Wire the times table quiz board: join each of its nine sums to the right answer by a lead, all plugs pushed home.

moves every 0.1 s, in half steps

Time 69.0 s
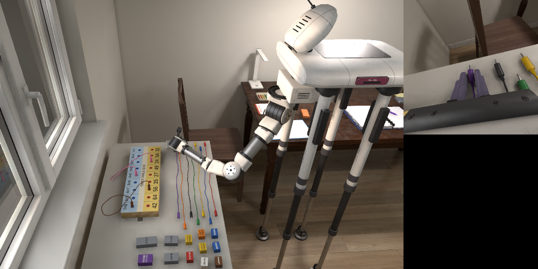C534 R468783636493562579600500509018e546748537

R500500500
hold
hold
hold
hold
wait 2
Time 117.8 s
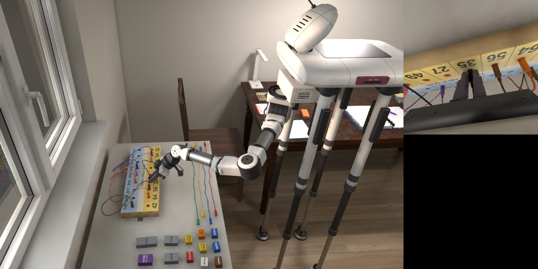C534 R443772544436576494509499400011e556710502

R502508498
R502504498
R502500498e496490499
Re494490501
hold
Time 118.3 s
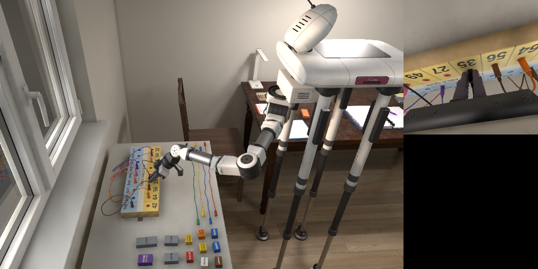C534 R442772544436577494509499400011e555709502

hold
R502500498500500498515
hold
hold
hold
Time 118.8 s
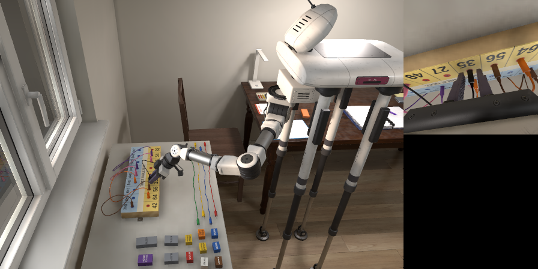C534 R443772543437577494509500400026e555708502

hold
hold
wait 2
R520472504
R541442511501498496500
R558424523503482478500e494444490
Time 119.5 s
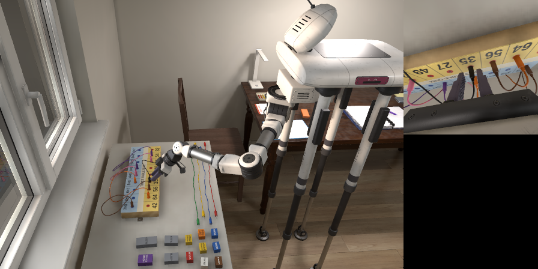C534 R447766545438578494509500400026e558706500

R565424541505466458500e454430512
R560436561510458447500e429434531
R555450574516456446500
R553462585520456445500
R550472595524456446500
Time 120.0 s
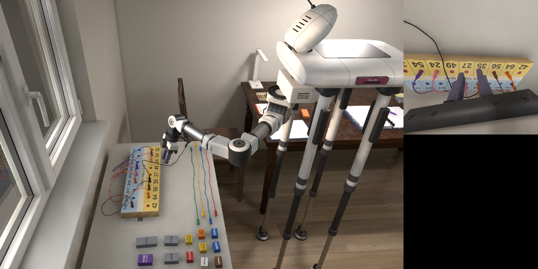C534 R462751561478597490543500410026e542693507

R548484605528454449500e438514558
R547494613531454452500e449526554
R543502620537456455500e463542547
R542512624540456460500e474558541
R541522630543456464500e491572533
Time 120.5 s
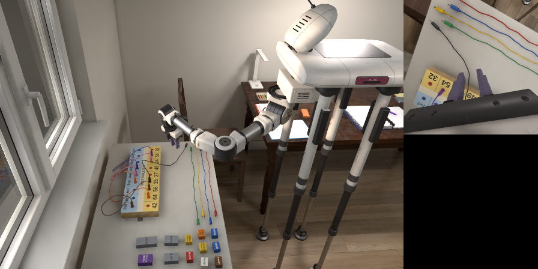C534 R473750590517596520575500434026e530702520

R540530634546456467500e504586528
R538542633547458472500e517600526
R534554631546458476500e531612525
R529568619545460481500e547618527
R522580601542464485500e557616529
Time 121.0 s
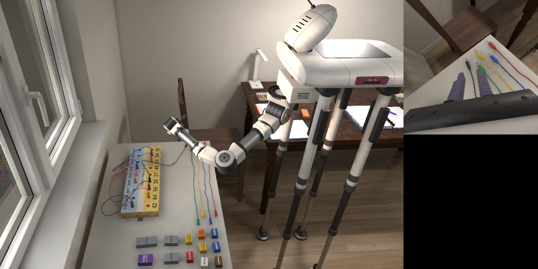C534 R481760621524577560593499464026e536728528

R515580569532474493500e554594526
R508570539519484496500
R501540515
R501516504
hold
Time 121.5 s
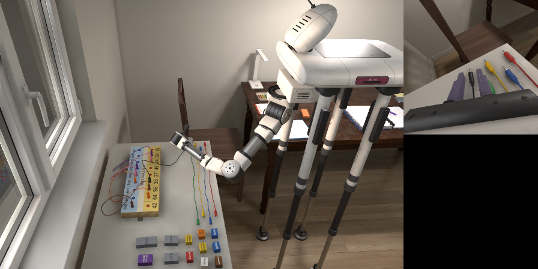C534 R484776634517562577598499479026e544742532

hold
R497510503502500502492
R496522509
R498528510500498500500
R500526508
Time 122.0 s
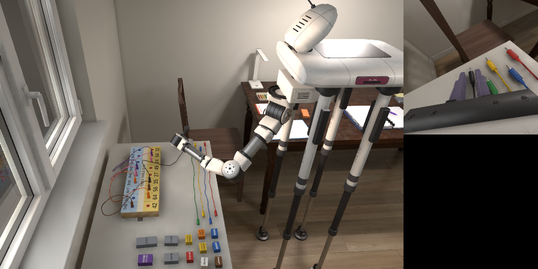C534 R484780636516562577598500480018e544744534

R499520504
R500514502
R498508500
hold
R500500500
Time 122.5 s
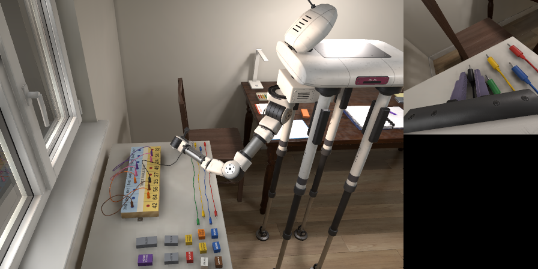C534 R484783636516562577598500480018e545745535

R500500500500500500482
hold
hold
hold
hold
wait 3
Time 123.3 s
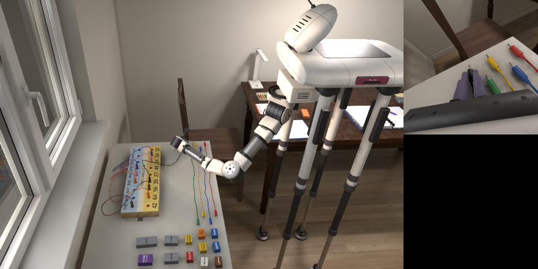C534 R483783636516562577598500480011e545745535

R493466492
R485430484e480466481
R477396472494506501500e461438475
R472380467489512504500e447420480
R468370460485516505500e441408487
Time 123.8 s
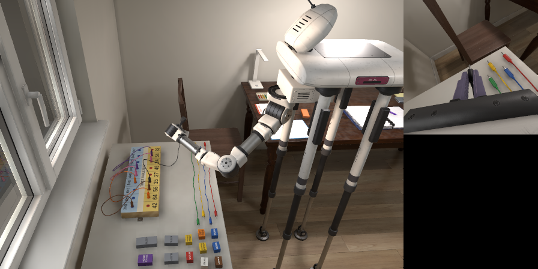C534 R478760630518566573597501475011e538734531

R464370457483518504500e440400493
R459372452482520506500e442394501
R456376451480520508500e446392511
R450378448480522508500e448386521
R446380447477524509500e452382532
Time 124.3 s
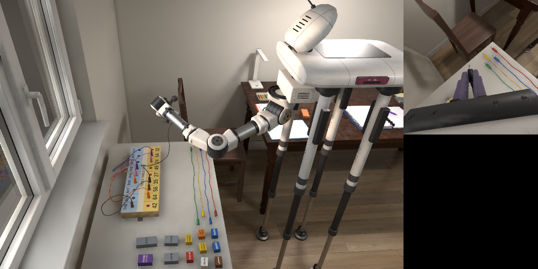C534 R467727617526579556591500457011e523706532

R441382444477526513500e458380542
R437386443474528517500
R434390438471532518500e473366564
R433394434468536524500e484356570
R439400425466540531500e501370558
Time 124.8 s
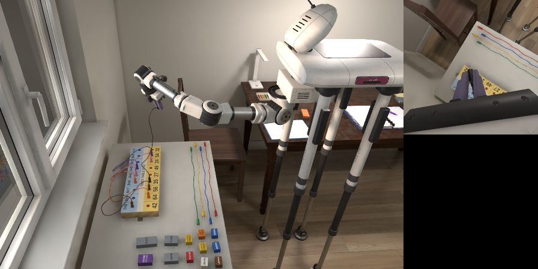C534 R451697601524593527574500433011e515672546

R446414422465544537500e509400543
R441444425466546542500e511432523
R427476434468548544500e510462510
R406512444471546547500e502490500
R391542455477544548500e496518489
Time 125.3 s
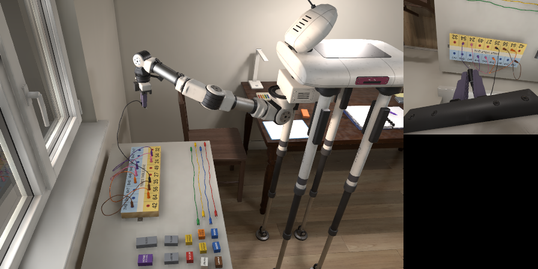C534 R433688584492600497541501409011e517656553

R389570467481540547500
R397590475486536544500
R420612484490532543500
R445632488493530541500e513576421
R475644494496522538500e520578418
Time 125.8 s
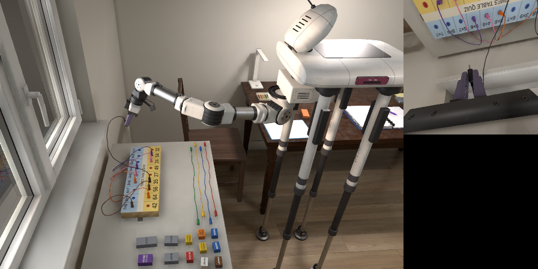C534 R412714579454589494513500401011e517670542

R496646501497514532500e526576428
R514648509498508526500e522572446
R524646512500504520500
R532642513501500513500
R534632514e511568488
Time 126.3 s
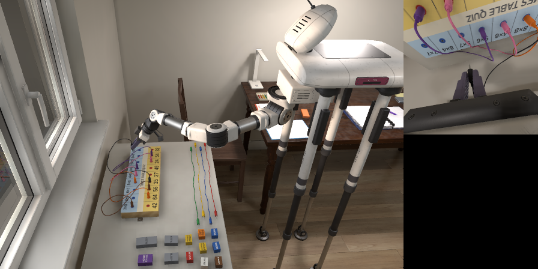C534 R416751581438579495509500400011e522690530

R532608513e510550494
R525578508e507536497
R514542503
hold
R502500500
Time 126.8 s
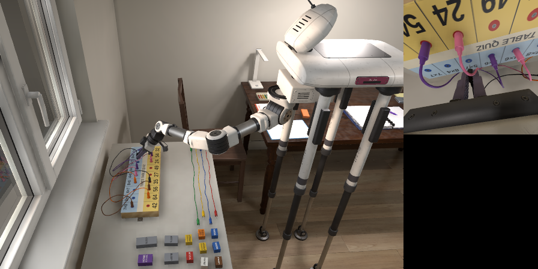C534 R420765583438579494509500400011e523698529

hold
R500500500
hold
hold
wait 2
R500506500
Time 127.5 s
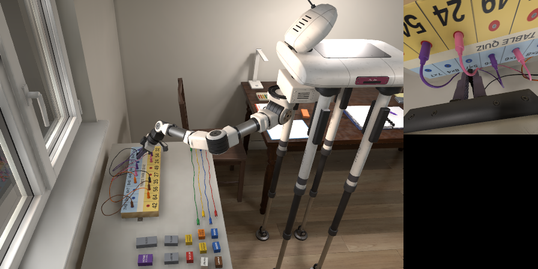C534 R421765583439579494509500400011e523698529

R500510500500500502500
R500512500
R500512500
R500512498
R500512500
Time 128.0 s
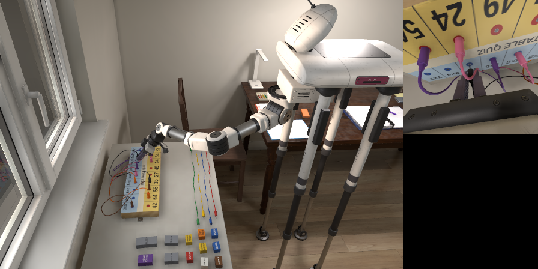C534 R421768583438578494509500400011e523700529

R500512500
R500514500
R500516500
R500520500
R500518500
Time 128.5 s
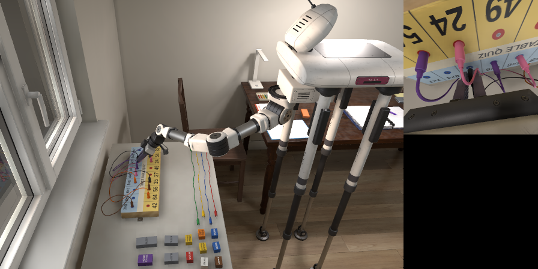C534 R421770582437578494509500400011e523702530

R500522500
R500524500
R500520500
R500510500
R502504500
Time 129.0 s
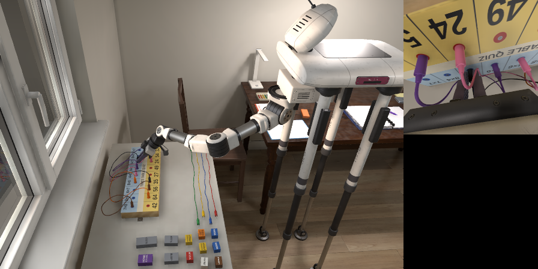C534 R420771582437578494509500400011e524703530

R502500500e498490500
hold
R502498500
hold
hold
R502498500500500500515
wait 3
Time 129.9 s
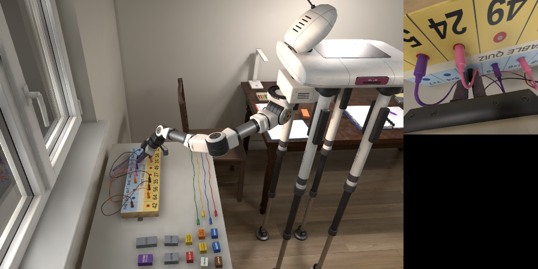C534 R420771582437578494509500400011e523702530

hold
hold
hold
hold
hold
R518474502
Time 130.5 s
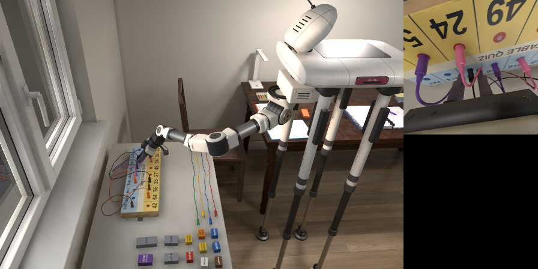C534 R421771583438578494509500400026e523702530

R540448505501498496500
R557428509502482482500e501450488
R568428517505466466500e485446513
R572438526510458455500e475454531
R571452530513454452500
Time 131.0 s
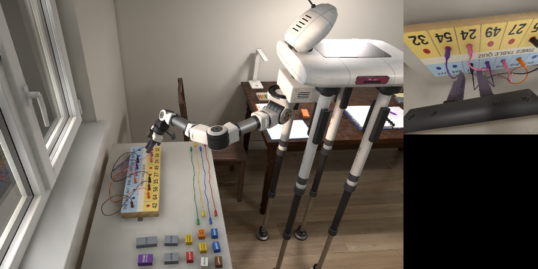C534 R433756585451587488525501403026e522691529

R569464532517452453500
R570472536522452456500
R571482540526450457500e490508518
R570488542530450458500
R572494547533452462500
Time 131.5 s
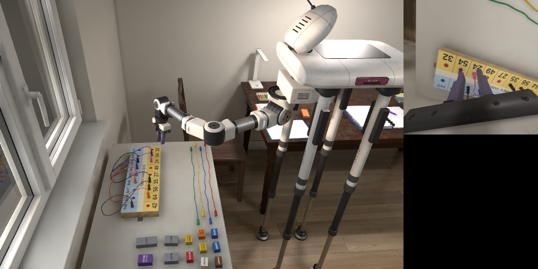C534 R453748596497600498566501425026e519692534

R574500547535452465500
R573508549538452467500
R573514551541452470500e539568462
R574524553544452475500e553582454
R576532554546452479500e570598452
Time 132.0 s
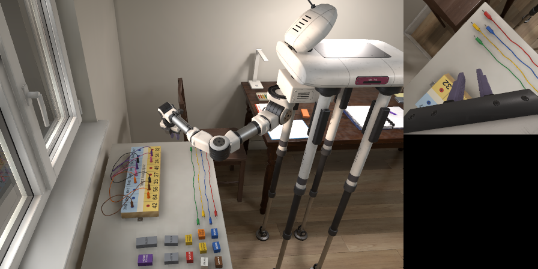C534 R472751609515592536592500460026e527708526

R576544556547452484500e588616456
R574552555548452488500e606626464
R569570550549454492500e626636479
R558578544546458496500
R538574531531472499500
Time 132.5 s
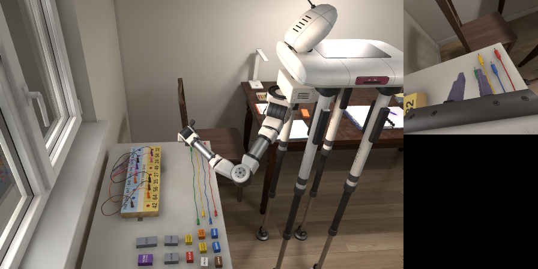C534 R490767622499567574600500502026e556741519

R518562518516484500500
R507538506
R502516500502498500500
hold
hold
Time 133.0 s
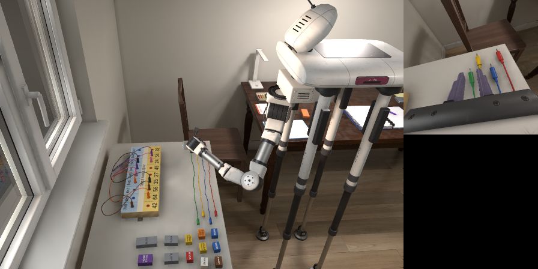C534 R492776625493561579600500509026e565749522

R497512503500500500492
R496524509
R495528511
R496526507
R497522503500498500500
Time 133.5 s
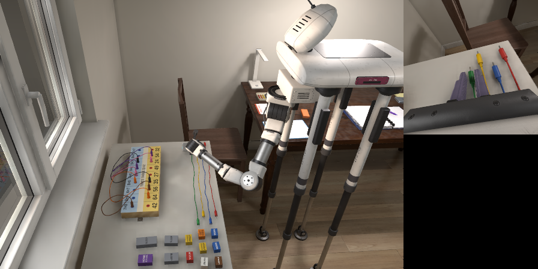C534 R491781626493561579600500509018e565751524

R500518502
hold
hold
hold
R500500500498500500482
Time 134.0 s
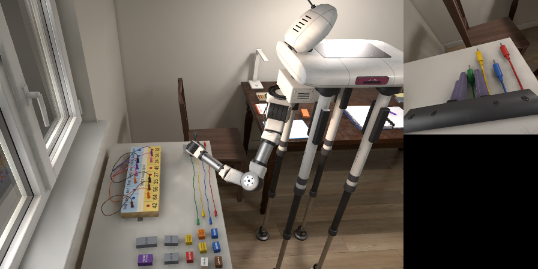C534 R491783627492561579600500510018e566752525

hold
R500500500500500500500
Re499496496
hold
hold
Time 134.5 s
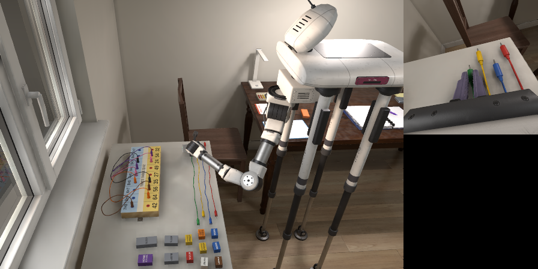C534 R491783627492562578600500510011e566751524

hold
hold
R495470495498504500500
R487440485492508500500
R473422465477522501500
R458418448465536500500e386388479
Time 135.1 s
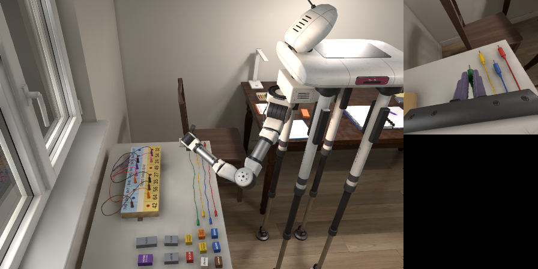C534 R487771622501570572600500499011e558744521

R445424436456544503500e377368491
R440436431455546508500e392372509
R438450429454546512500e412384519
R436458426455546517500e427394525
R438466427457546519500e446406523
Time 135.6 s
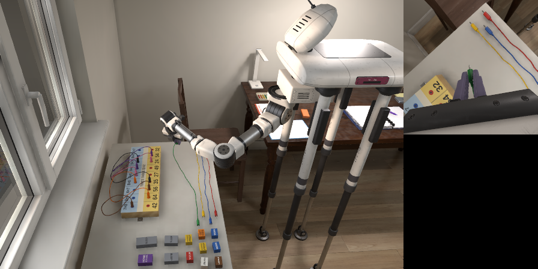C534 R472756603515593534591500458011e531712523

R438474427458546523500e458416521
R440482427461546528500
R442486428462546531500
R447492427464546533500
R447496427467546536500
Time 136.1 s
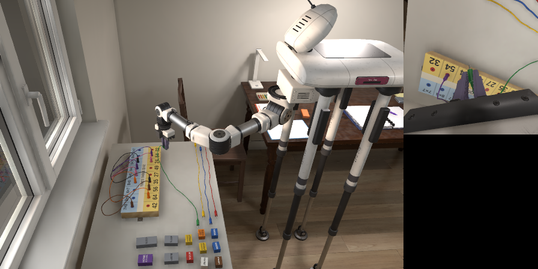C534 R457751584497600497565500424011e525696526

R449502427473548539500e522468466
R453508428477548540500
R456514429480546543500
R458522431482546543500
R461534436488544544500e562522442
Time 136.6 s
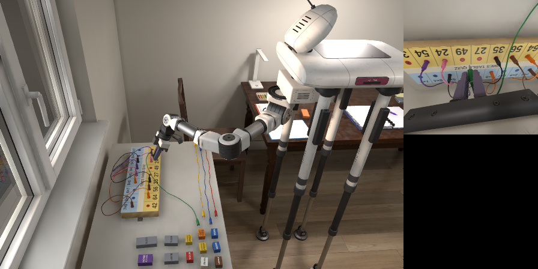C534 R445755565457590487528500404011e535693514

R467544444493542541500
R480550461495530532500
R489548477498518520500
R496532491
R499514496
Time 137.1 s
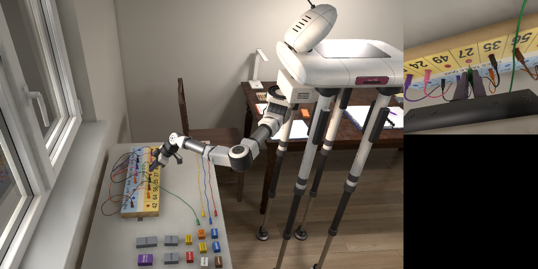C534 R441765557439579495508500400011e546701506

hold
R500500500500500500500
hold
hold
hold
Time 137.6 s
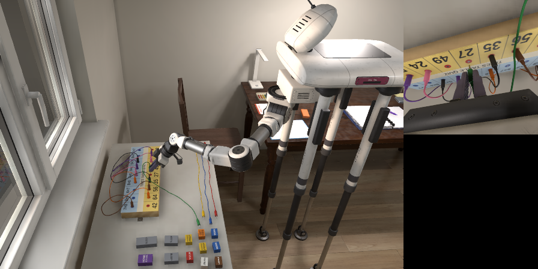C534 R441765557439579495508500400011e546701506

hold
hold
hold
R500506500500500502500
R500510502
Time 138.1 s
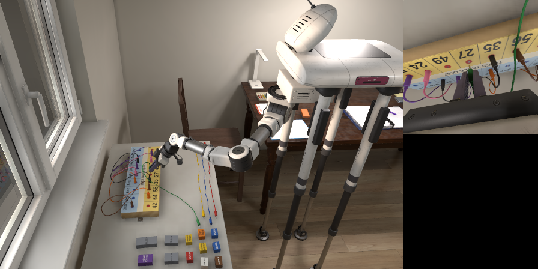C534 R441766557438578495508500400011e546702506

R500512502500500502500
R500512500
R500512500e500500500
R500512500
R500512500
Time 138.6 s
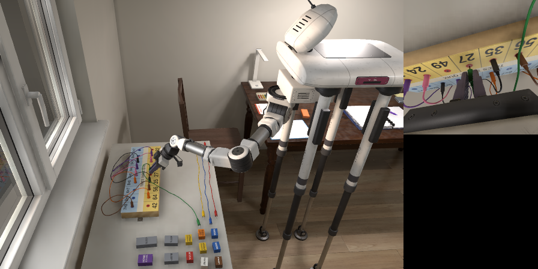C534 R441769557437578494508499400011e546703506

R500514500
R500516500
R500518500
R502518500
R500522500
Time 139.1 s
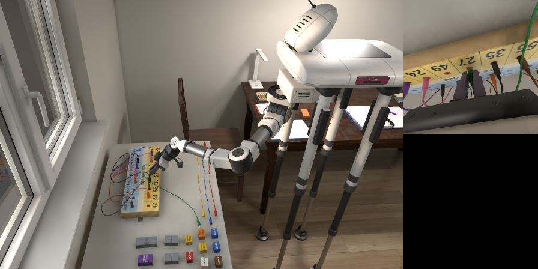C534 R441770557436577494508499400011e547705506

R500524500500500498500
R500520500
R502508500
R502502500
R502500500
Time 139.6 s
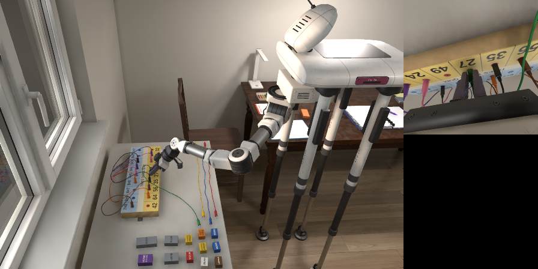C534 R441771557437577494508499400011e547706506

R502498500
hold
hold
R502498500500500498515
hold
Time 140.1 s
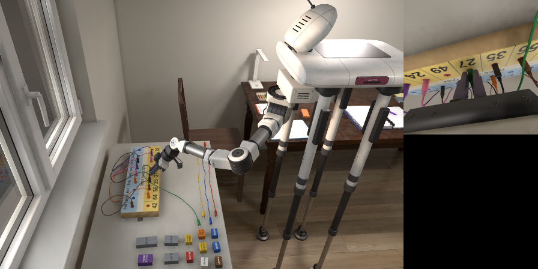C534 R441771557438578495508500400014e547705506

R502498500500500500500
hold
hold
hold
R518476500e511482488
R537448498501502496500e522460476
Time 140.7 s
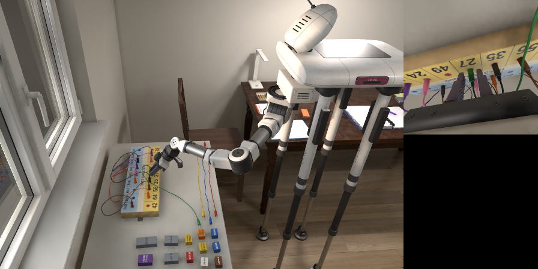C534 R442770557437578494508500400026e547704505

R556430488500516482500e530428468
R564428477499530467500e529404470
R567436466495538456500
R564448459494542452500
R560460450490544451500
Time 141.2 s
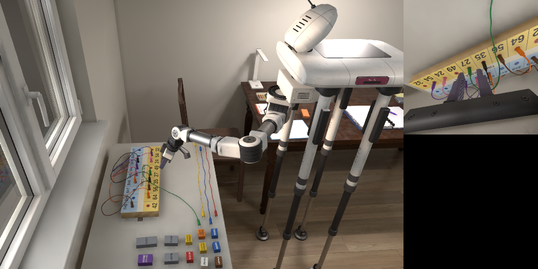C534 R459753551462592505483498401026e554683499

R560470442488546452500
R561478436484546451500
R561486430480544452500
R562494424475544456500e487462513
R561500417470544459500
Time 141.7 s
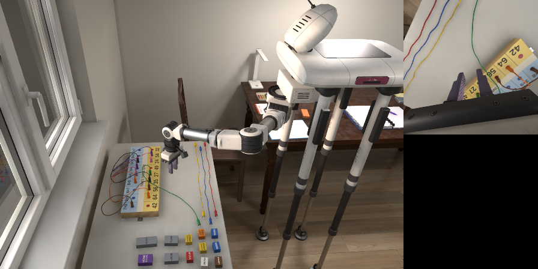C534 R475748534504600497446500416026e553674501

R563506412468544460500
R561514409466544462500
R562524405463544465500e496478507
R563532401459544470500e501478504
R561542399457544474500e504486501
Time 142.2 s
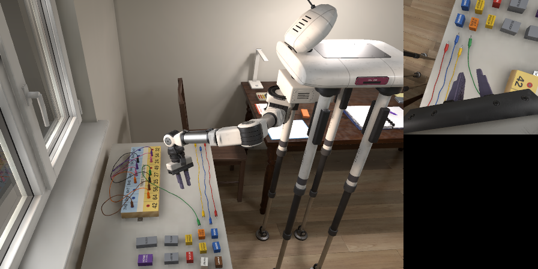C534 R491753511527588461418500443026e553668502

R559554400456544476500
R553570411457542480500
R543580426460538485500
R529578453473526492500
R515564477484514497500e495556495
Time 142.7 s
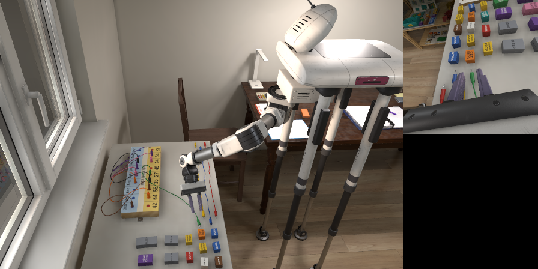C534 R504770490520564426404500473026e552673502

R504538493494506499500e502548492
hold
R500502500
R502502500
R500502498500500500492
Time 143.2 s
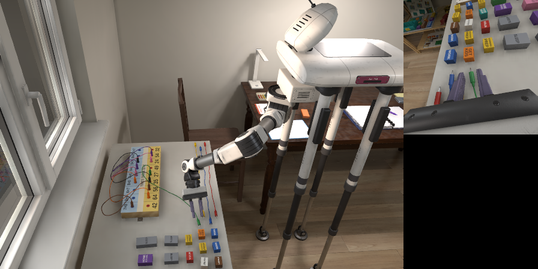C534 R504775489519562424403500476026e552679501

R501510494
R506522493498496500500
R506528493
R503526495500498500500
R503520497
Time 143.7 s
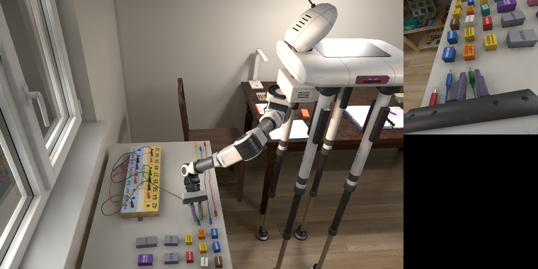C534 R505780487521561424403500474018e552683501

R502516500
R500510500
hold
hold
R498500500500500500482
hold
